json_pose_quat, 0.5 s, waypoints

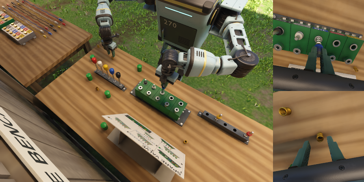R 380 -387 53, -1 0 -100, 1 100 0, 40. L 485 141 188, 0 0 -100, 2 100 0, 10. Base. Camera 953 307 904, -41 -33 -85, -58 81 -3
{"right": {"position": [0.380, -0.387, 0.053], "rotation": [0.004, -0.007, -1.000, -0.002], "gripper": 0.040}, "left": {"position": [0.485, 0.141, 0.188], "rotation": [0.001, 0.010, 1.000, -0.001], "gripper": 0.010}, "base": [0.000, 0.000, 0.000]}

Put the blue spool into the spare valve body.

{"right": {"position": [0.379, -0.387, 0.053], "rotation": [0.005, -0.007, -1.000, -0.003]}, "left": {"position": [0.485, 0.141, 0.159], "rotation": [0.003, 0.010, 1.000, -0.003], "gripper": 0.000}}
